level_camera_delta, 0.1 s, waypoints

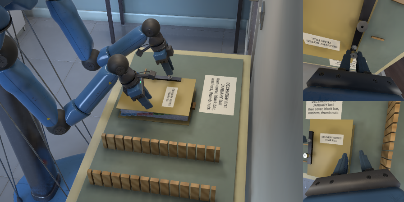R -75 1056 1141, 41 91 11, 7 9 -99, 36. L 16 1093 1374, 31 95 -4, 14 0 99, 21. Base. Camera 1214, -4 68 73, 100 6 0

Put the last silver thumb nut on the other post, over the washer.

R500501499500500500500 L500508500500500500479 B500500500
